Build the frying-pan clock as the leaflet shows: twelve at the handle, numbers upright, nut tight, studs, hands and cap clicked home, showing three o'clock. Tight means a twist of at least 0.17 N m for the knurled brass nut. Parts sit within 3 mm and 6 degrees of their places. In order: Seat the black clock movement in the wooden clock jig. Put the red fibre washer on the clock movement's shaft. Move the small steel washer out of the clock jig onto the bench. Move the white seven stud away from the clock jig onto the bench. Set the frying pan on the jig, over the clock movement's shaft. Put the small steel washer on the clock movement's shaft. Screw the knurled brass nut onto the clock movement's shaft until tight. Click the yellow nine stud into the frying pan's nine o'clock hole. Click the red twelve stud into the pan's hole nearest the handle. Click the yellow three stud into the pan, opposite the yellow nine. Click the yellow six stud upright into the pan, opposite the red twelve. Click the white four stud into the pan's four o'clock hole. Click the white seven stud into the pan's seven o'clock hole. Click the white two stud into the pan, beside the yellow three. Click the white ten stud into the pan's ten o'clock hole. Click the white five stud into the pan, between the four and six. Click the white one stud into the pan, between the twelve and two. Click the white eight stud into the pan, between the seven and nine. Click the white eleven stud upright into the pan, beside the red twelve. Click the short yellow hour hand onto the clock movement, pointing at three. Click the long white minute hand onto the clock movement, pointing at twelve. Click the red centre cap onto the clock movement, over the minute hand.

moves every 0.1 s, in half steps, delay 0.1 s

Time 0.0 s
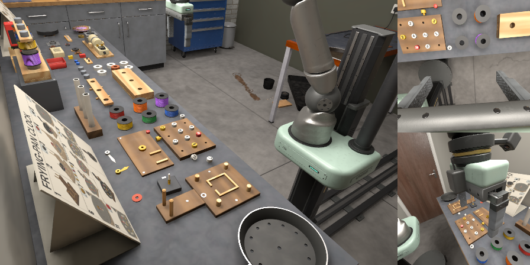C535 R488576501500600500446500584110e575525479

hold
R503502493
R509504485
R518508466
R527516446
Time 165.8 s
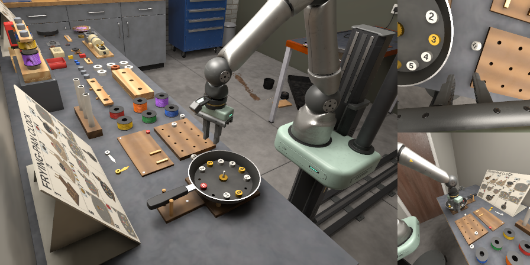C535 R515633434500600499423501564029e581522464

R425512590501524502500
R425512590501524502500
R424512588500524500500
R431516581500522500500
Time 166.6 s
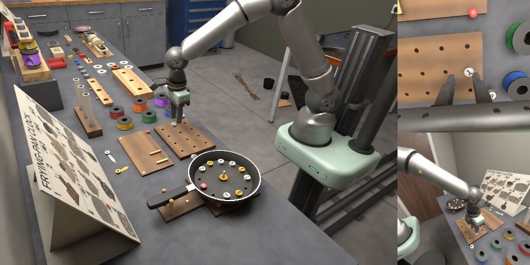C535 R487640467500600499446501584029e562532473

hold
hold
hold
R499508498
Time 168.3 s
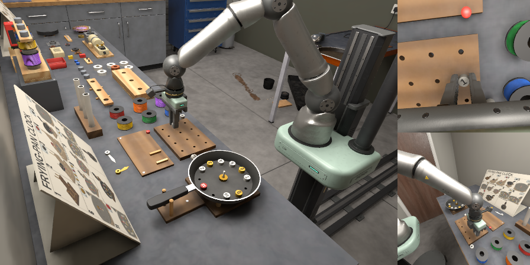C535 R486645468500600500447500585017e560534472

R507456481500502500500
R515446457500508500500
R525454426500514500500
R531472402500520500500
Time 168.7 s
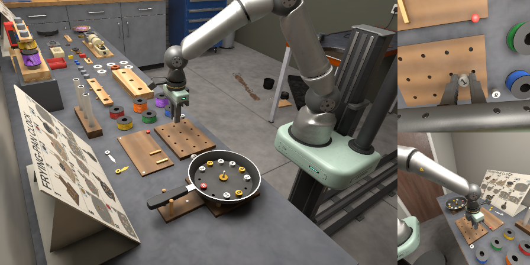C535 R490634458500600500452500588017e567529468

R535484390500522500500e525488465
R537488389500522500500
R535490390500522500500
R536490388499522498500
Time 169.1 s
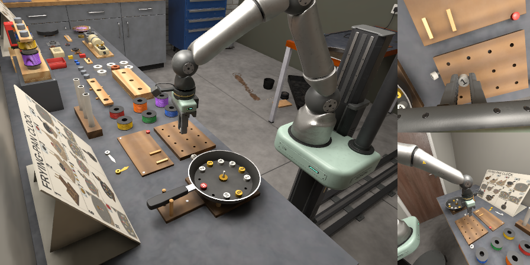C535 R497631433499600501468499595017e571527459

R537490389499522498500
R537490389498522501500
R537492389498522501500
R535498393500520500500
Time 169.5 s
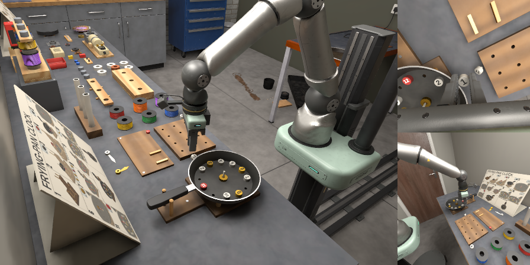C535 R504629412499600500483499599017e574527452

R529520409500518500500
R521538431500514500500
R512538463
R504530488497502499500
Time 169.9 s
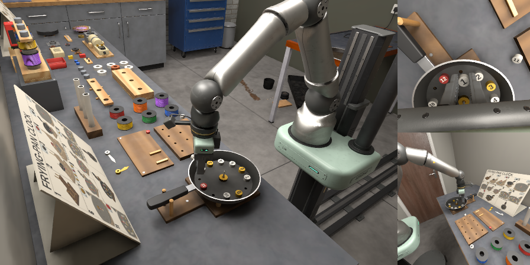C535 R510634394500600501495499600017e573530442

R500516500
R500506500500500500500
R500500500
hold
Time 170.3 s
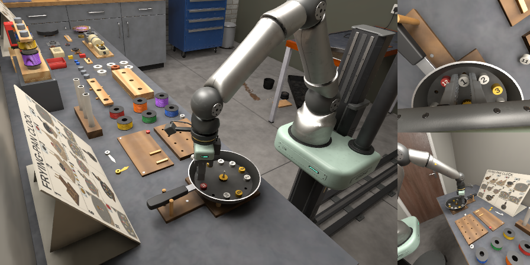C535 R510637393500600500495500600017e571532440

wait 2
R498502501502498499500
R496504501503496501500
R496504501
R498502501
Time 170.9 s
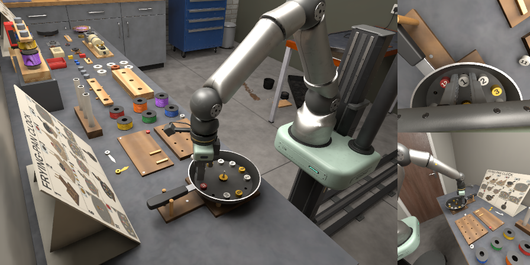C535 R510638393500600501494499600017e571532440

R500506500
R500512500
hold
R500502500
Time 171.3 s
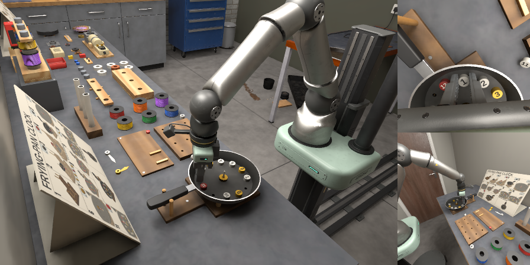C535 R509640393500600502494498600017e570533439

hold
hold
R500506500
R500510500
R500514500
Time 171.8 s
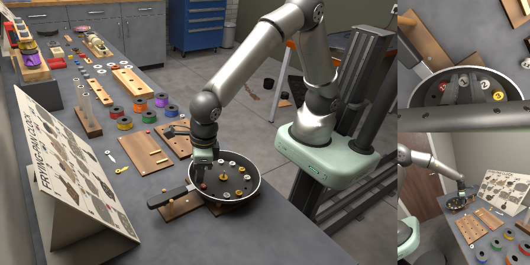C535 R509640393500600501494499600017e570533439

R500516500
hold
hold
R500508500
R502502499502500499500
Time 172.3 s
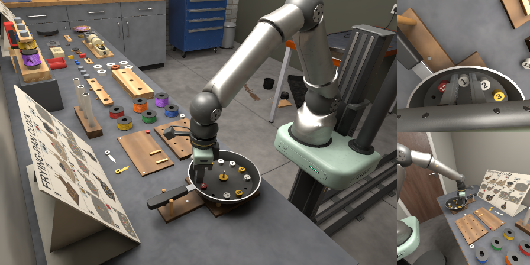C535 R509641393499600501494499600017e570533439

R502500499
hold
hold
R502500499500500500510
R502500499500500500504
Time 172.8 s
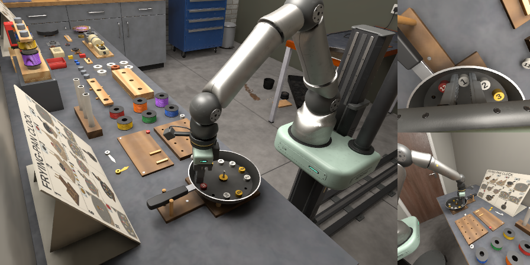C535 R510641393500600501494499600027e570533439

R500500500
hold
R498494501
R500480500
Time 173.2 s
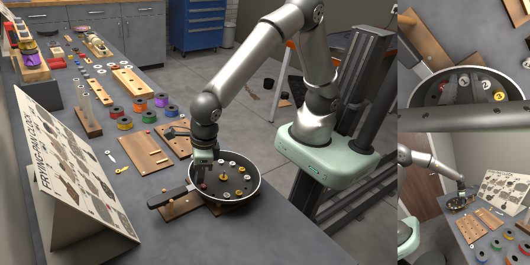C535 R510640393500600502494498600021e570533439

R498462508500502500504
R497446524500506500500
R489450553500514500500
R484472585499522498500
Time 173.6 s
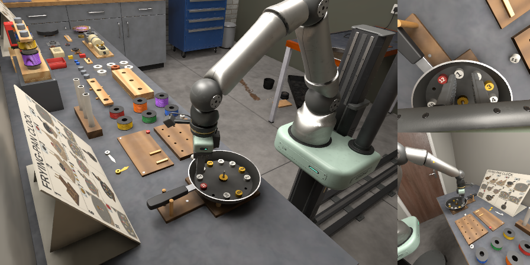C535 R509630399500600502499498600025e574529444

R481496606499526498500
R480508614500528500500
R480514614500528500500
R478518615500530500500
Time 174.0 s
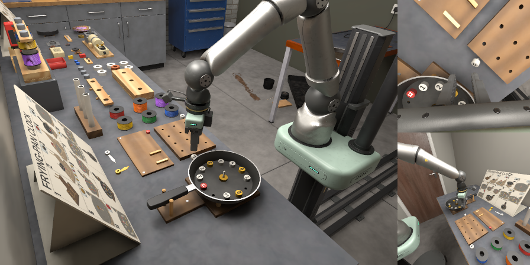C535 R505630420500600501517499598025e576526451

R478518615500530500500
R480518614500528500500
R480516614500528500500
R478516615500530500500
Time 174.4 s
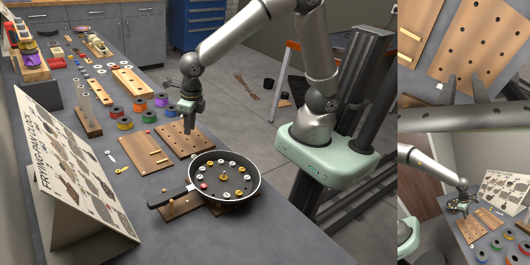C535 R500635449501600500542500591025e574526460

R478518615501530502500e479508538
R479518613501528502500
R481516609500526500500
R482516596500524500500
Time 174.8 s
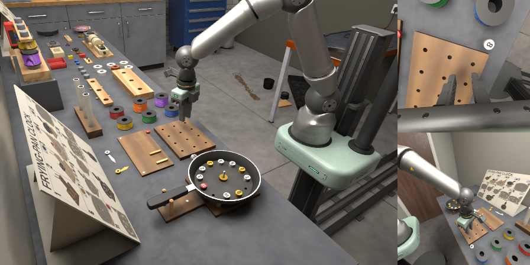C535 R496639475500600500561500580025e569528468

R486516574501520502500
R492514546501512502500
R495510522500506500500
R498504508
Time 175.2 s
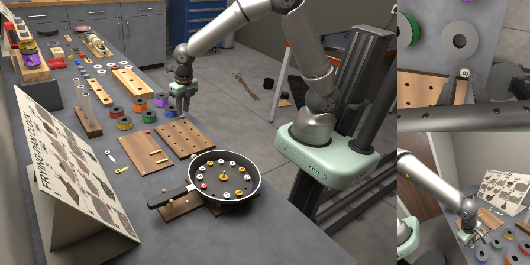C535 R494642486500600500569500573025e566530471

hold
hold
hold
R500510500
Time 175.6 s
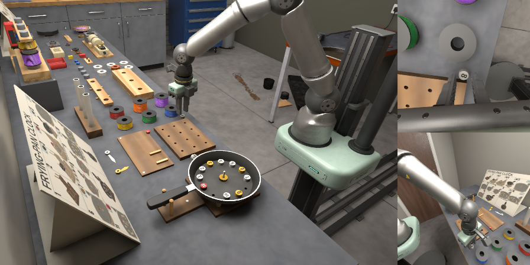C535 R494642486500600500569500573025e566530471

R500520500500498500500
R500524500
R500522500
R500516500
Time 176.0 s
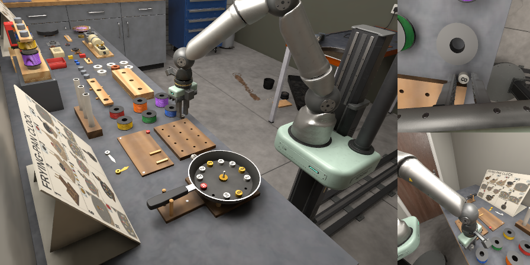C535 R494646486500600500568500573025e564531472

hold
hold
R499500498500500500474
hold
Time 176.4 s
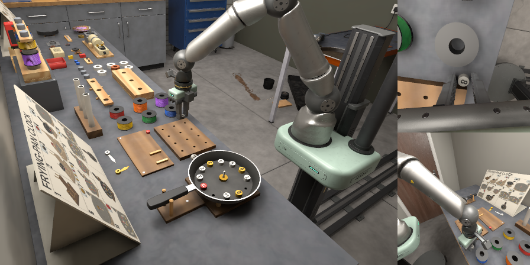C535 R493647486500600500568500573020e563532472

R500500500
hold
R500498500
R500486500
R501470497500498500500
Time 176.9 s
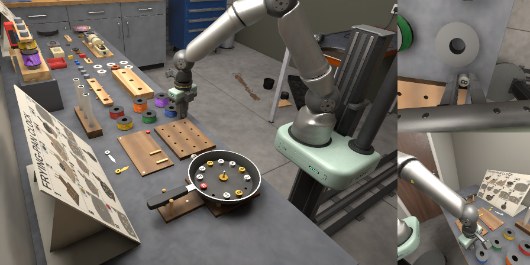C535 R493647486500600500568500573017e563532472

R507448486500486500500
R516434470500470500500
R530444444500446500500
R539466421500426500500
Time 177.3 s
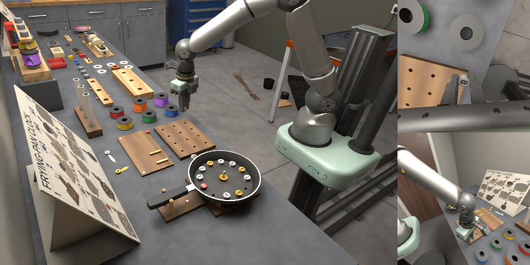C535 R497634479500600500548500588017e573526470

R544482411500416500500
R545492413500414500500
R544496414502416499500
R544496411501416497500
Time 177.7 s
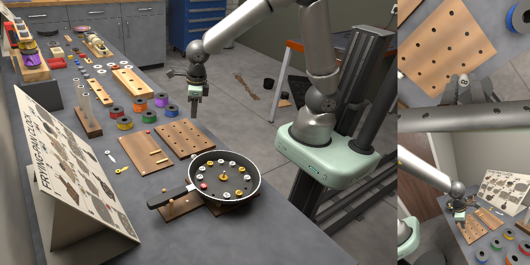C535 R506631462499600500493500600017e580522468

R544494411499416498500
R545496413500416500500
R544496411500416500500
R542496412499416498500
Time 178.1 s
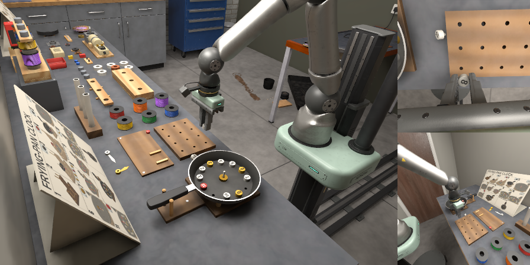C535 R517630439500600501428499569017e587520464

R544494414499416498500
R545494413500414500500
R545496413500414500500
R544496414500416500500
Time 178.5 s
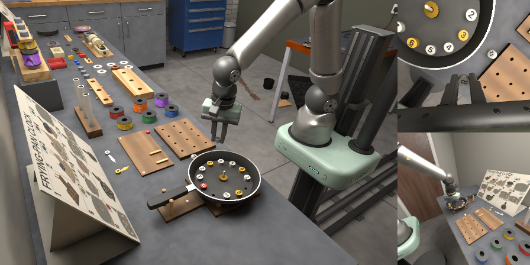C535 R525629422500600501402500518017e589519461

R542494412500416500500
R544496411499416498500
R544498411499416498500
R544504414498418501500e475510483
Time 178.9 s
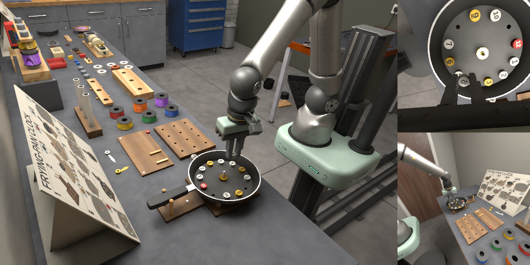C535 R536628400500600501415500447017e587520456

R539522424498426501500e465516480
R530538440499440498500
R518540462499466498500
R507532486498488501500
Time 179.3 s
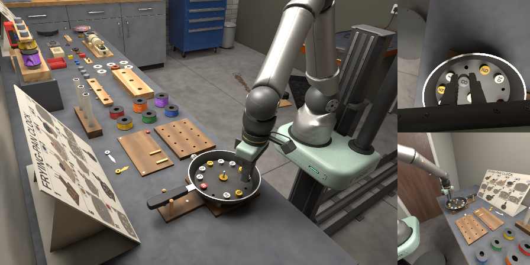C535 R542635386500600500446500416017e579524451

R502518499
R501506502500500500500
hold
hold
R499502498
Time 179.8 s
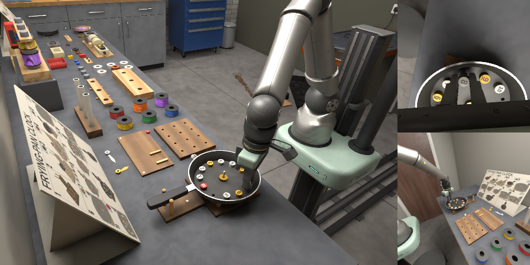C535 R543637386500600500448500415017e578525451

R498504497500502500500
R498504497
hold
R500506500
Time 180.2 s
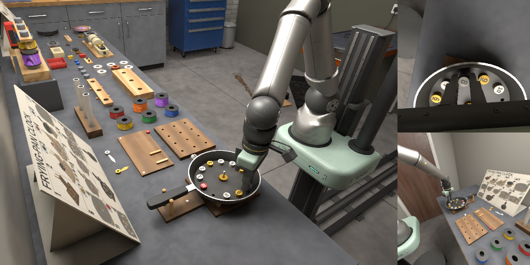C535 R542638386500600500447500415017e577525450

R500512500
R500510500
hold
hold
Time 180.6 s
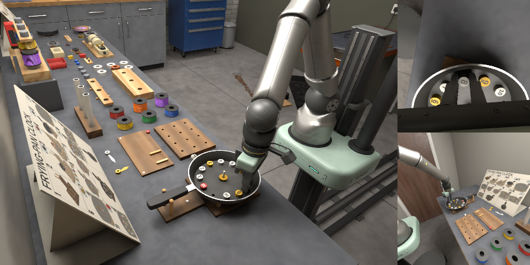C535 R542640386500600500447500415017e576526449

R500504500
R500510500
R500514500
R500514500
R500516500
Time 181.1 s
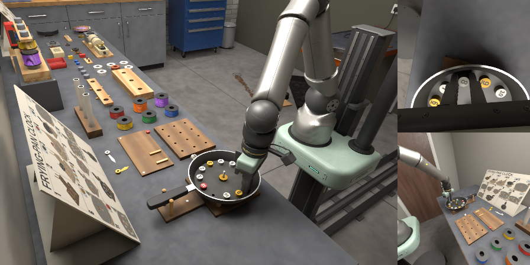C535 R542640386500600500447500415017e576526449

R498512501
R498506501
R498500501
hold
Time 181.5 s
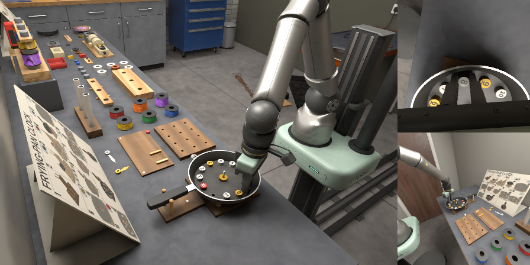C535 R543641386500600500447500415017e576526449

hold
R498500501501500502510
R498500501501500502504
hold
hold
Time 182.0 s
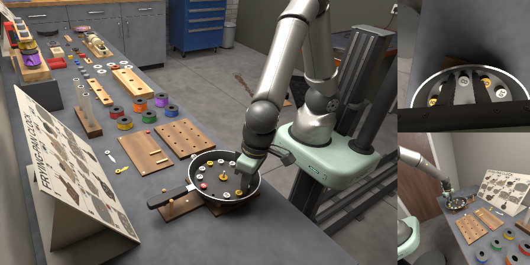C535 R542641386499600500447500415021e576526449

R500492500
R500478500
R491462511501504502508
R474450529503508505500
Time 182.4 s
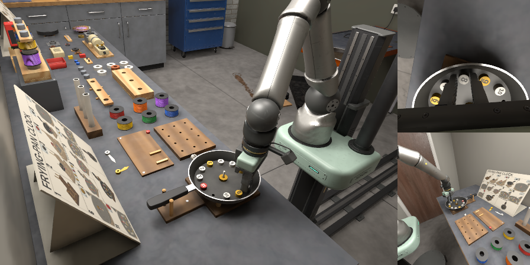C535 R542637386499600500447500415021e579525451

R452454551508514509500
R430470572512520514500
R418484583514524517500
R416490587515526519500
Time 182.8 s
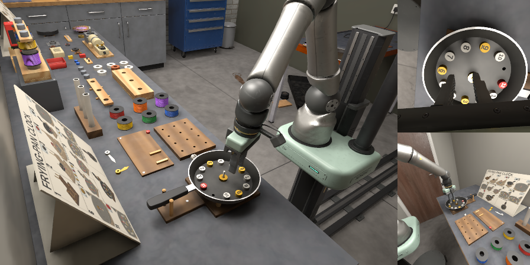C535 R530629399491599508436500423029e583522455

R416498584517526518500
R418506586517524515500
R429524574516520513500
R449550553512516511500
